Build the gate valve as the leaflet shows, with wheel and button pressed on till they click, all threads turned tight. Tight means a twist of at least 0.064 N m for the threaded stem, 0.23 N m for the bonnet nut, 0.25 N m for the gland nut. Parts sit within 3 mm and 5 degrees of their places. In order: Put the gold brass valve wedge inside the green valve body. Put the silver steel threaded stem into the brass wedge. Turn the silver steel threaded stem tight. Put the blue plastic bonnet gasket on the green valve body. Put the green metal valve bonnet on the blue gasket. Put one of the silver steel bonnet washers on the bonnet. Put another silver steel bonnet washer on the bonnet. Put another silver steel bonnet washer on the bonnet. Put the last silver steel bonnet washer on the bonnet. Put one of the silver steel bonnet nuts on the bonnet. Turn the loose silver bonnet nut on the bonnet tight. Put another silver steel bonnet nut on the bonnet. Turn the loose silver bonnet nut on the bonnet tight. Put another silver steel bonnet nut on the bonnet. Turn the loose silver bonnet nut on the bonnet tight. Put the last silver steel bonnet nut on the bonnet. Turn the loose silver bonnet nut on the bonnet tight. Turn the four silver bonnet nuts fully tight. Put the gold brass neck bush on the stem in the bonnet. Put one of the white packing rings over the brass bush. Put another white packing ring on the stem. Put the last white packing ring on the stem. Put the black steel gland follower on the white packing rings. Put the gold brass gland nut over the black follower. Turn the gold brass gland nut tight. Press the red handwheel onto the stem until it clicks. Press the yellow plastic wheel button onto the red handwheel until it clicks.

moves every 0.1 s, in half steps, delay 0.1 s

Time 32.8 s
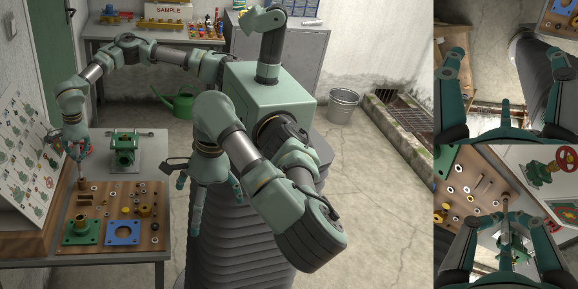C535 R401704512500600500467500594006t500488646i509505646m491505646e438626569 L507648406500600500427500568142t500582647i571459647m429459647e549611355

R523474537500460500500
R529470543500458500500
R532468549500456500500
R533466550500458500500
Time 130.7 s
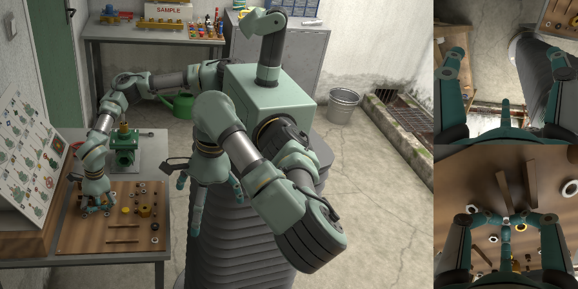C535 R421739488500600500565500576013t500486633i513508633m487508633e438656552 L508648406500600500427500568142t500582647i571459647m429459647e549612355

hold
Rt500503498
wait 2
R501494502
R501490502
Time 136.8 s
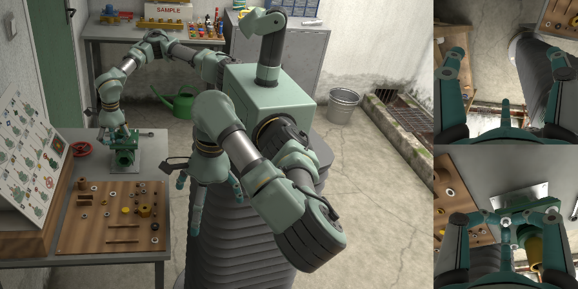C535 R422712548500600500562500578022t500481632i517510632m484509633e457635606 L507648407500600500427500568142t500582647i571459647m429459647e549612355

R498480497
R493450488
R490434471498506501500t500499500i501501500m498501500
R497444454500516500500
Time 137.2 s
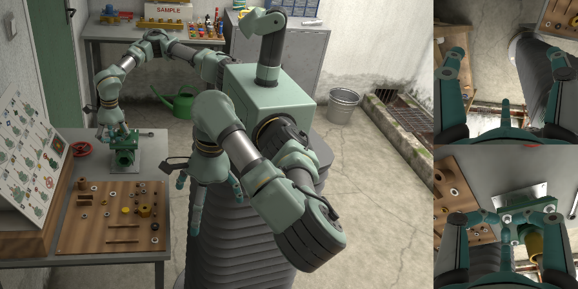C535 R421707547500600500562500578023t500480632i517510633m483510633e457634606 L507648407500600500427500568142t500582647i571459647m429459647e549612355

R512472445500526500500m499501500
R529500449500536500500
R542520456500542500500
R547528462500544500500
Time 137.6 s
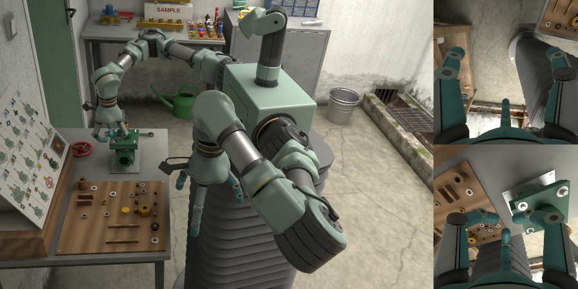C535 R424704537500600500577500564026t500479632i518511633m482511633e452633601 L507648406500600500427500568142t500582647i571459647m429459647e549612355

R548528464500544500500
R548530464500546500500
R548530464500546500500
R547528462500546500500e483528470
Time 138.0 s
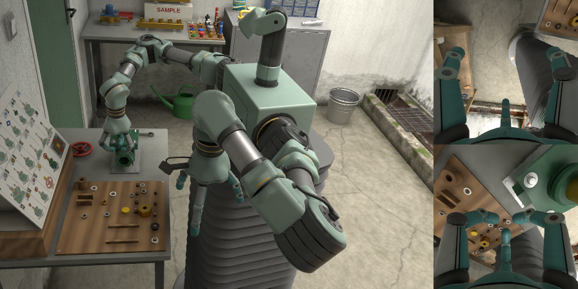C535 R433710530500600501592500540026t500479632i518511633m482511633e450638597 L508648407500600500427500568142t500582647i571459647m429459647e549612355

R546528463500544500500e483526470
R547528462498544501500
R548530464500546500500
R548528464500546500500
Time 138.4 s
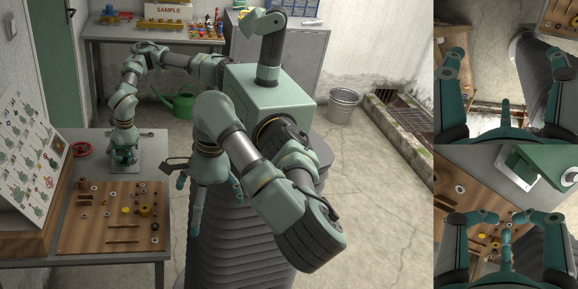C535 R441715523500600501599500513026t500479632i518511633m482511633e447643592 L507648406500600500427500568142t500582647i571459647m429459647e549612355

R546528463500546500500
R546528463498544501500
R545528465498544501500
R543526466500544500500
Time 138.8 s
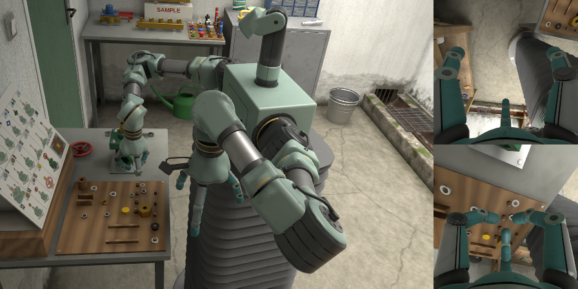C535 R449721516499600500599501485026t500479632i518511633m482511633e445651585 L507648406500600500427500568142t500582647i571459647m429459647e549612355

R539526471499546498500
R532528475499546498500
R525532484500538500500
R516538488500526500500
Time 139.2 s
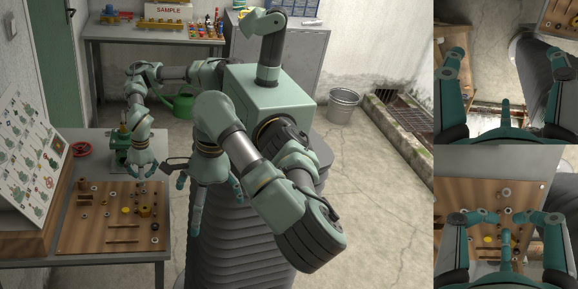C535 R455726511500600500591500459026t500479632i518511633m482511633e445659580 L508648406500600500427500568142t500582647i571459647m429459647e549612355

R510534494500514500500
R506522499
hold
hold
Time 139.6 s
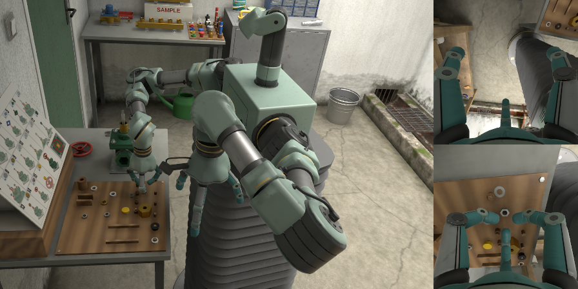C535 R456731510500600500588500453026t500479632i518511633m482511633e446663579 L507648406500600500427500568142t500582647i571459647m429459647e549612355

hold
hold
hold
R501496502
R499496503
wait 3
R501524502
R501548502
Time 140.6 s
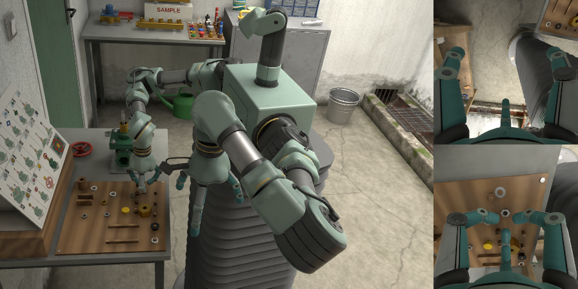C535 R456731511500600500589500453026t500479632i518511633m482511633e446663579 L508648406500600500427500568142t500582647i571459647m429459647e549612355

R501552502
R501536502
R501516502
hold
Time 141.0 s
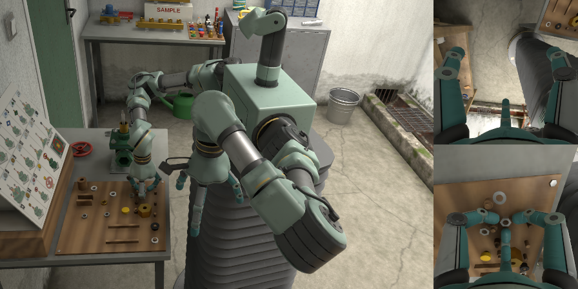C535 R456739511501600500589500454026t500479632i518511633m482511633e447667579 L507648406500600500427500568142t500582647i571459647m429459647e549612355

hold
Rt500504500i497498500m503498500
Rt500505500i496497500m504497500
Rt500505500
Rt500504500i496497500m504497500
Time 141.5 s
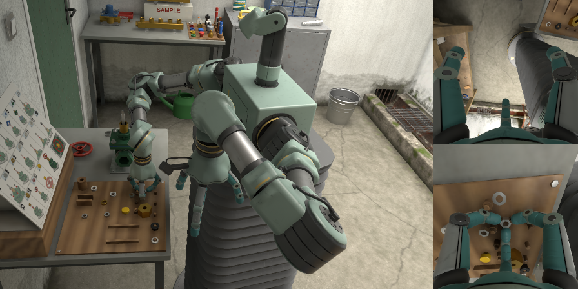C535 R456739511500600500589500454018t500484632i515508633m485509632e448668579 L508648406500600500427500568142t500582647i571459647m429459647e549612355

Rt500504500i496498500m504498500
Ri496498500m504498500
Rt500500499i497499498m502499498
Rt500503497i493496495m506496495
Rt500506495i490494492m510494492
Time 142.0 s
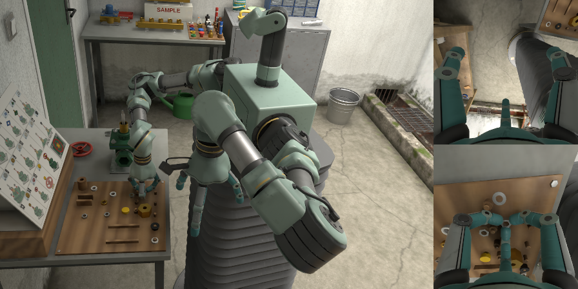C535 R456739511500600500589500454014t500485633i513507633m487507633e448668579 L508648406500600500427500568142t500582647i571459647m429459647e549612355

Rt500507495
hold
R503490501
R503482501
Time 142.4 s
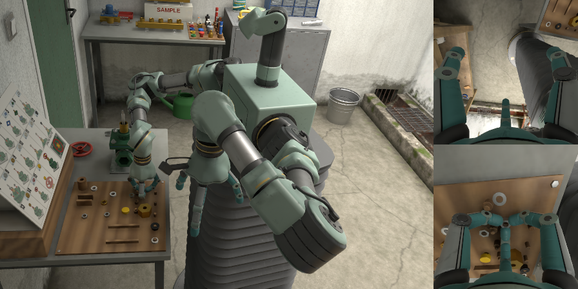C535 R456739511500600500589500454012t500486631i512506632m488506632e448668579 L507648406500600500427500568142t500582647i571459647m429459647e549612355

R501464502
R501452502
R501458502
hold
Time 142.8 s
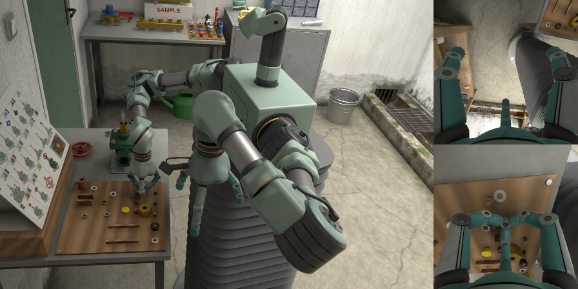C535 R456735511500600500589500453012t500486631i512506632m488506632e447665579 L508648406500600500427500568142t500582647i571459647m429459647e549612355

hold
hold
R468500513
R434502526
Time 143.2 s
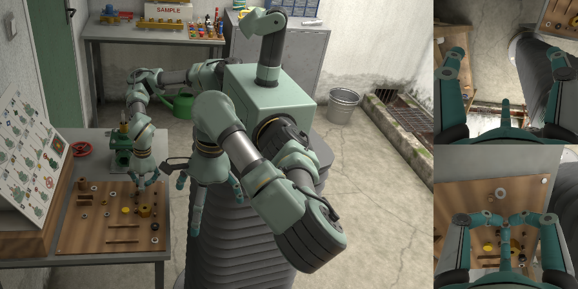C535 R456732511500600500589500454012t500486631i512506632m488506632e446663580 L508648406500600500427500568142t500582647i571459647m429459647e549612355

R408508536e506478531
R408516536498500501500e505482525
R431528528
R459538516
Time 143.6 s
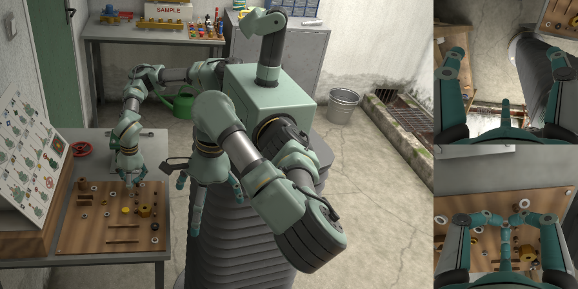C535 R440734516501600500589500454012t500486631i512506632m488506632e447660585 L507648406500600500427500568142t500582647i571459647m429459647e549612355

R486532508
hold
hold
hold
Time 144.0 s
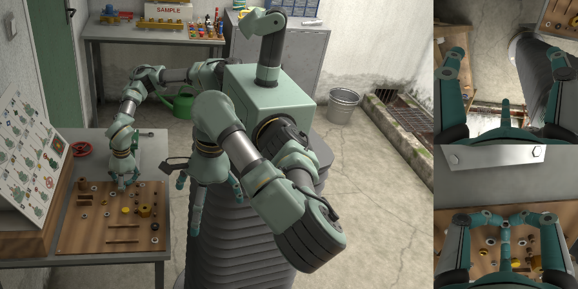C535 R437739518500600500589500454012t500486631i512506632m488506632e448662585 L507648406500600500427500568142t500582647i571459647m429459647e549612355

Rt500504497i493496495m507496495
Rt500502499i497499498m503499498
Rt500499500i501500500m499500500
Rt500498500i502501500m498501500
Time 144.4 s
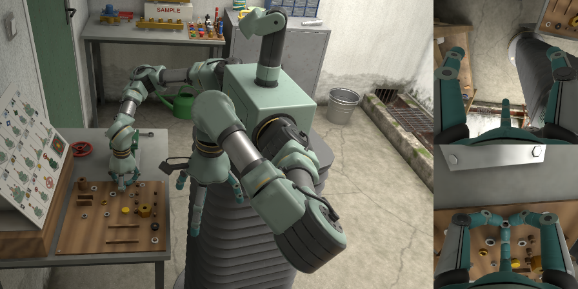C535 R437739518500600500589500454013t500485632i513507632m487507632e448662585 L507648406500600500427500568142t500582647i571459647m429459647e549612355

Rt500496500i503501500m497502500
Rt500496500i503502500m497502500
Ri503502500m497502500
Rt500498500i503502500
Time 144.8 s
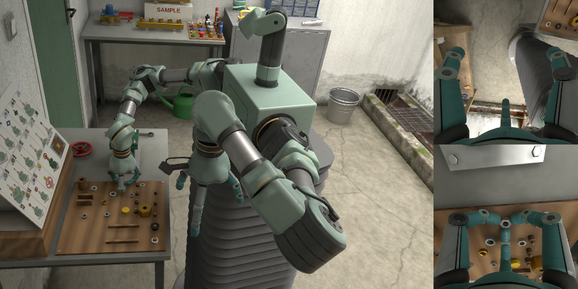C535 R437739518500600500589500454020t500481632i516508632m484509632e448662585 L508648406500600500427500568142t500582647i571459647m429459647e549612355

Rm498501500
Rt500499501m499501501
R503494501t500500501i500501500m500501500
R508474502500502500500t500503500i496499499m504499499
R518452504t500502500i498499500m502499500
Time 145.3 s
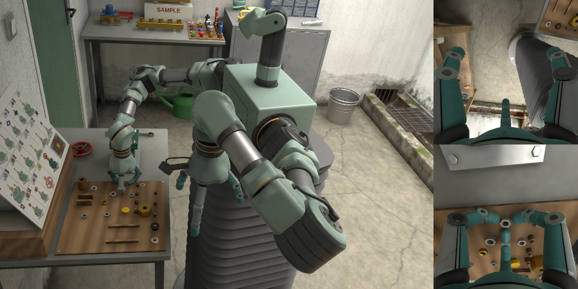C535 R437738518500600500589500453024t500480632i517510632m483510632e448662585 L507648406500600500427500568142t500582647i571459647m429459647e549612355

R542440509500504500500t500503498i497498498m504498498
R564444512500506500500t500499501i501500501m499500501
R575460515500508500500t500500501i500500501m499500501
R570476513500508500500t500499501
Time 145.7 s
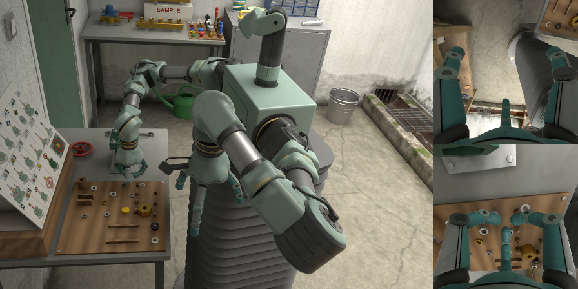C535 R446729519500600500587500451020t500482632i516509632m485509632e449658589 L508648406500600500427500568142t500582647i571459647m429459647e549612355

R550500511
R532518507
R514520504
R505510502
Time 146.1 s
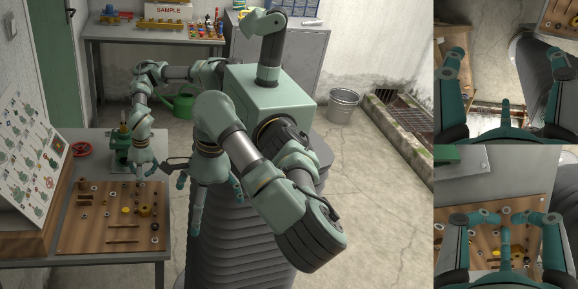C535 R453731521500600500586500449021t500481633i516509633m484509633e450660590 L508648406500600500427500568142t500582647i571459647m429459647e549612355

hold
hold
R504524502
R502546503
R502550503
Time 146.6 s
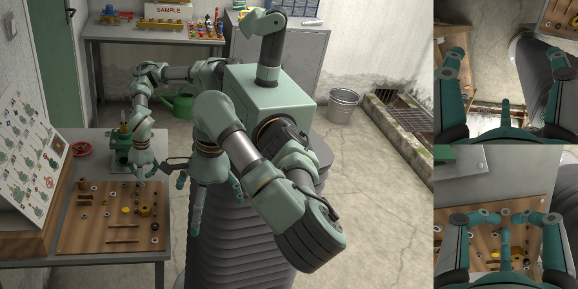C535 R453732521500600500586500449021t500481633i516509633m484509633e450661590 L508648406500600500427500568142t500582647i571459647m429459647e549612355

R501532502
R500514500
hold
hold
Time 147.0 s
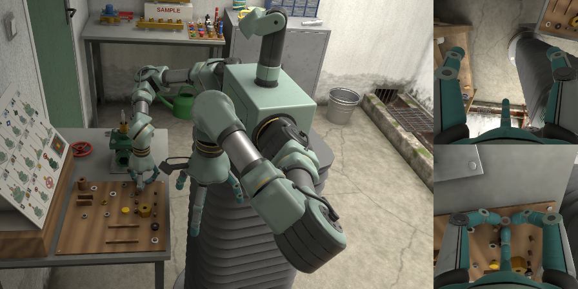C535 R453739521500600500586500449021t500481633i516509633m484509633e451665589 L507648406500600500427500568142t500582647i571459647m429459647e549612355

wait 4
R501500502
hold
hold
hold
R503500501t500505500i496498500m504498500
hold
Rt500505500i496498500m504498500
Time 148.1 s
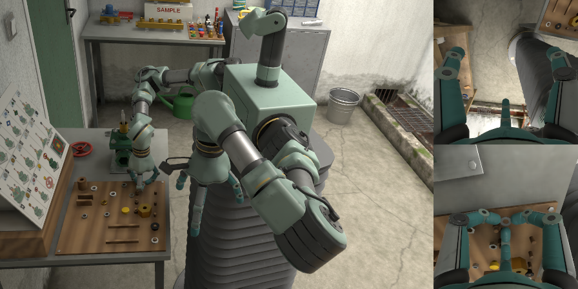C535 R453739521500600500586500449017t500484632i514508632m485508632e452665589 L508648406500600500427500568142t500582647i571459647m429459647e549612355

Rt500504500i496498500m504498500
Rt500501499i498499499m502499499
Rt500502498i495497497m505497497
Rt500503497i495497496m505497496
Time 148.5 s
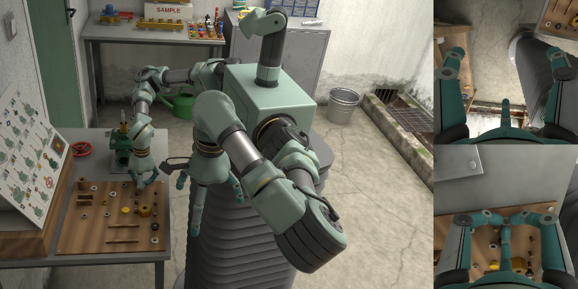C535 R453739521500600500586500449014t500485633i513507633m487507633e452665589 L508648406500600500427500568142t500582647i571459647m429459647e549612355

R501500502
Rt500503498
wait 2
R501494502
R501490502
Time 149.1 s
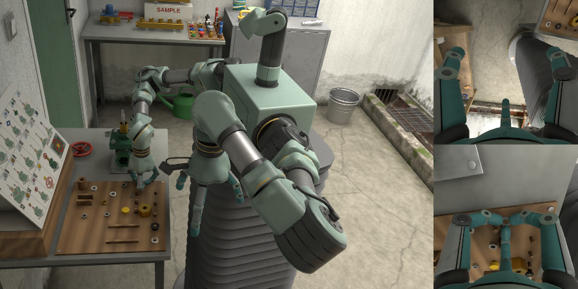C535 R453739521500600500586500449014t500485633i513507633m487507633e452665589 L508648406500600500427500568142t500582647i571459647m429459647e549612355

R501484502
R503478501
R503468501
R503460501
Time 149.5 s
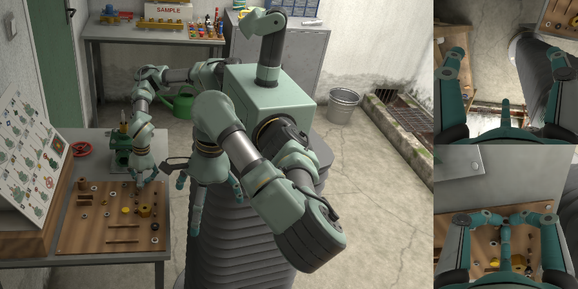C535 R453737521500600500586500449014t500485633i513507633m487507633e451664590 L507648406500600500427500568142t500582647i571459647m429459647e549612355

R501466502
hold
hold
hold
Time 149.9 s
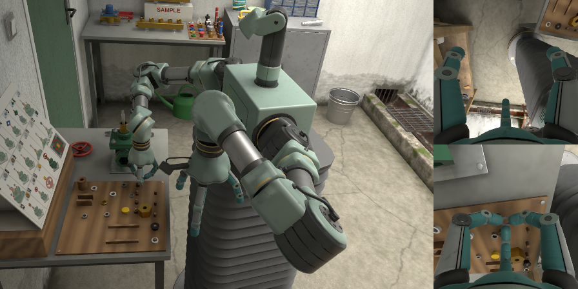C535 R453732521500600500586500449014t500485633i513507633m487507633e450661590 L508648406500600500427500568142t500582647i571459647m429459647e549612355

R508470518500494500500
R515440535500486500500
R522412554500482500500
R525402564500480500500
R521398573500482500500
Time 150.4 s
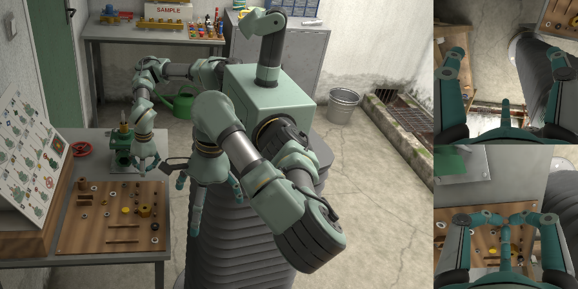C535 R455722527500600500590500455014t500485633i513507633m487507633e453652599 L507648406500600500427500568142t500582647i571459647m429459647e549612355

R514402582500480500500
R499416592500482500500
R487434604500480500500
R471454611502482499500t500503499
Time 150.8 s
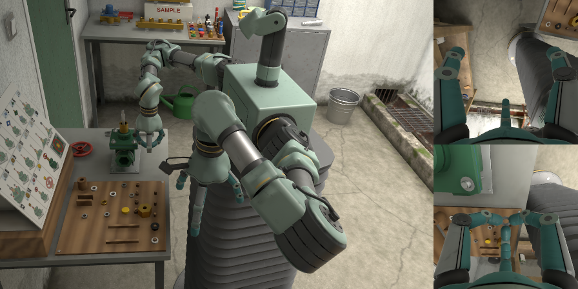C535 R457707540499600500594500465010t500486632i511506631m489506631e461643610 L508648406500600500427500568142t500582647i571459647m429459647e549612355

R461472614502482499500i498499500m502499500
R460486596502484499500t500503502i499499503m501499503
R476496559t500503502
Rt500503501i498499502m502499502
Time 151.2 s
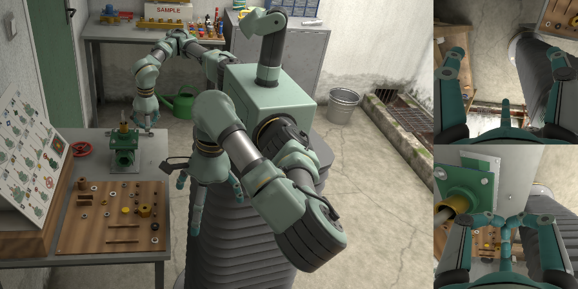C535 R450700561500600500597500476003t500490632i508504631m492504631e479637625 L508648407500600500427500568142t500582647i571459647m429459647e549612355

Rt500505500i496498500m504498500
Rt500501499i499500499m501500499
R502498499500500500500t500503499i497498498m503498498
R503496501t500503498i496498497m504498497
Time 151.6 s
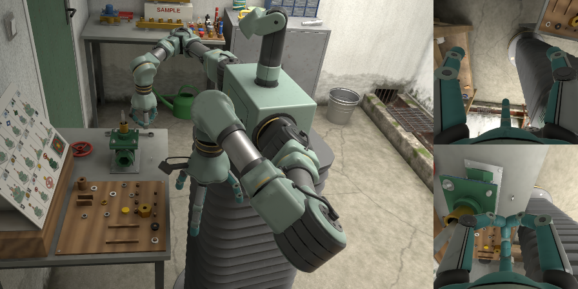C535 R449701562500600500597500478000t500492633i507504633m493504633e479637626 L507648407500600500427500568142t500582647i571459647m429459647e549612355

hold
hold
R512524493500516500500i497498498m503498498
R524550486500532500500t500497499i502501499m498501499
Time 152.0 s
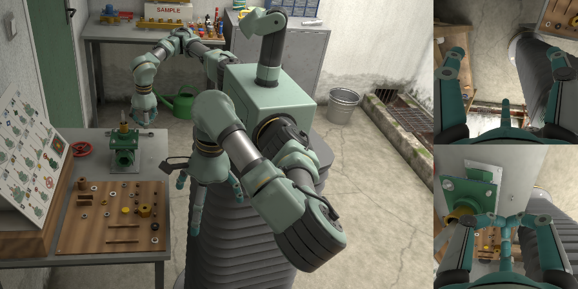C535 R449701562500600500597500477000t500493633i507504633m493504633e480637626 L507648407500600500427500568142t500582647i571459647m429459647e549612355

R535578480500542500500t500487501i510506500m490506500
R538590478500544500500t500482501i515509500m485509500
R535600480500546500500
R530602483500544500500t500492499
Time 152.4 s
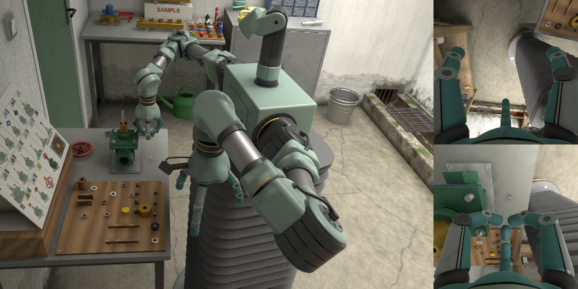C535 R455715559501600500589500454023t500479634i516509632m484510632e477643623 L507648407500600500427500568142t500582647i571459647m429459647e549612355

R519598489501540502500i504502500m496502500
R509592495499534503500t500498499
R503580501498522501500
R501564502
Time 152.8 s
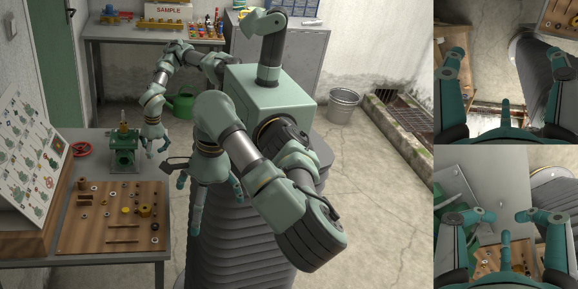C535 R458733557500600500575500434035t500474633i522513632m478513632e475651621 L507648407500600500427500568142t500582647i571459647m429459647e549612355

R505538502500502500500
R511516499
R513500499
R513496499
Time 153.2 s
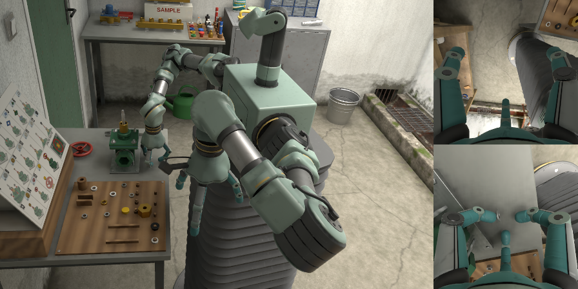C535 R459740557500600500573500432036t500474632i522513632m478513632e475653620 L507648407500600500427500568142t500582647i571459647m429459647e549612355

R512488500
R508480502t500505500i496498500m503498500
R499466514t500503499i498499499m502499499
R492458527t500504499i495498498m505497498
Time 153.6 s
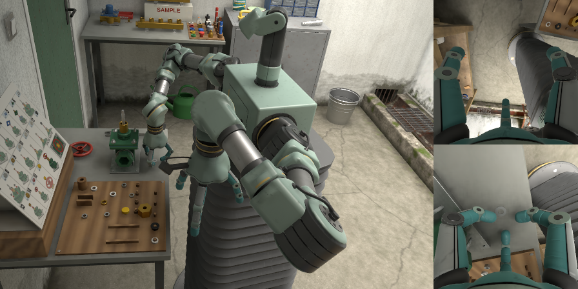C535 R460738557500600500573500432033t500476632i521512632m479512632e476652621 L507648407500600500427500568142t500582647i571459647m429459647e549612355

R493466525t500499500i499500500m501500500
R497482515t500501500i497498499m503498499
R500494504t500501501i500500501m500500501
Rt500501500i499499500m501499500
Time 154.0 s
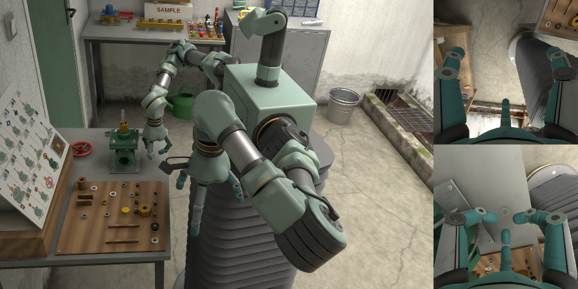C535 R459733561500600500574500432028t500477632i518511632m481511631e479649624 L508648407500600500427500568142t500582647i571459647m429459647e549612355

Ri501500501m500500501
hold
hold
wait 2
R503498498
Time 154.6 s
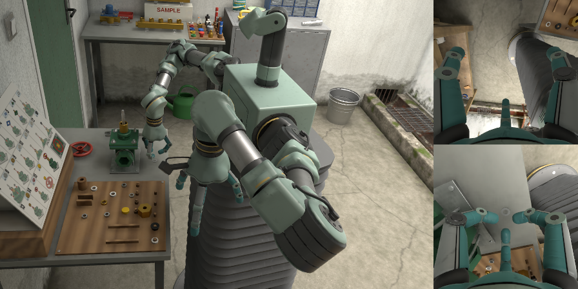C535 R459733561500600500574500432027t500478632i519510632m482511632e478649624 L507648407500600500427500568142t500582647i571459647m429459647e549612355

hold
hold
hold
R501524502e491508492
R501546502e486516487
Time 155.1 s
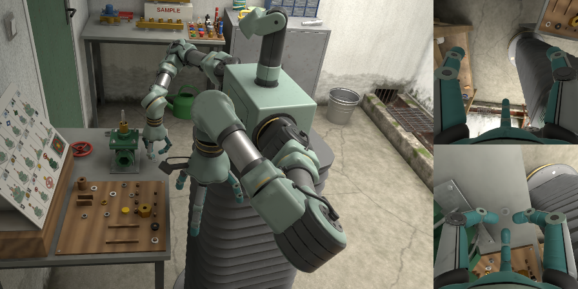C535 R459733561500600500574500432027t500478632i519510632m482511632e478649624 L507648407500600500427500568142t500582647i571459647m429459647e549612355

R500550500
R502532499
R502514499
hold
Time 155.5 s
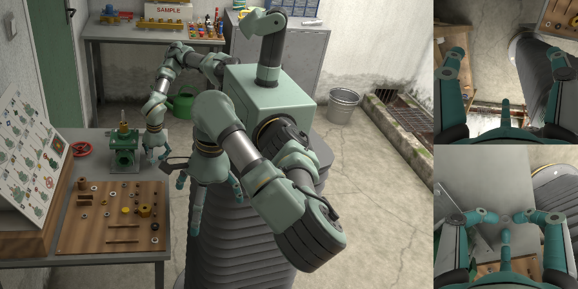C535 R459740561500600500574500432027t500478632i519510632m482511632e476651622 L507648407500600500427500568142t500582647i571459647m429459647e549612355

hold
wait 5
R503500501
hold
hold
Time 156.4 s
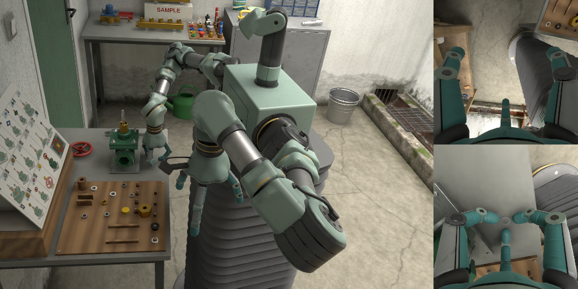C535 R459741561500600500574500432027t500478632i519510632m482511632e476652622 L507648407500600500427500568142t500582647i571459647m429459647e549612355

hold
Rt500504500i497498500m503498500
Ri496498500m504498500
Rt500504500
Rt500504500i496498500m504498500
Ri496498500m504498500
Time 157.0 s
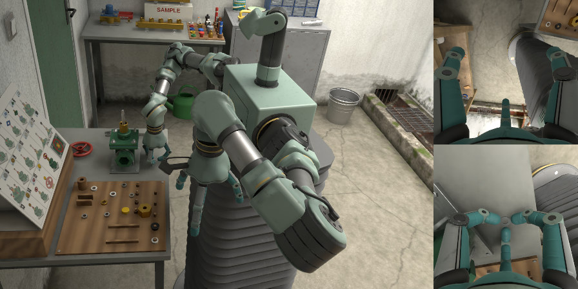C535 R459741561500600500573500432019t500482632i515509632m485509632e476652622 L507648407500600500427500568142t500582647i571459647m429459647e549612355

Rt500503500i496498500m504498500
Rt500504500i496498500m504498500
Rt500499500i499500500m500499500
Rt500501499i497498498m503498498
